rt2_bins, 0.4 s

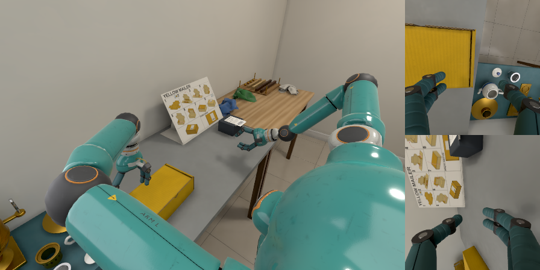R 488 -456 100, 87 12 -47, -47 -5 -88, 36, tips 0 -27 145, 12 26 146, -12 27 147. L 579 103 146, -3 14 -99, -11 98 15, 96, tips 0 57 146, 12 -56 146, -12 -56 147. Base. Camera 91 332 679, 53 -65 -54, -77 -64 2

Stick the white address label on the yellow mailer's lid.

0 143 59 128 128 108 117 192 128 129 129 128 127 128 128 126 128 128 128 128 128 128 128 62 128 128 128 128 128 128 128 128 128 128 128 128
